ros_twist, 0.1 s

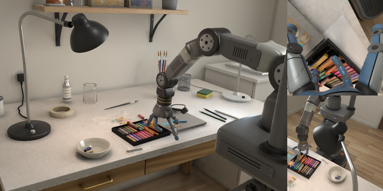R 518 49 25, 8 1 -100, -11 99 0, 81, tips 0 -97 106, 96 0 108, 0 -3 115, -76 0 122. Camera -402 767 560, 79 -53 -31, -55 -84 5

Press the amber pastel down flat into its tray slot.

twist: {linear: {x: 0.008, y: 0.012, z: -0.014}, angular: {x: 0.00, y: -0.24, z: -0.30}}
gripper: {position: 0.081}
thumb: {thumb_x: 0.000, thumb_y: 0.000, thumb_z: 0.000}
index: {index_x: 0.000, index_y: 0.000, index_z: 0.000}
middle: {middle_x: 0.000, middle_y: 0.000, middle_z: 0.000}
ring: {ring_x: 0.000, ring_y: 0.000, ring_z: 0.000}
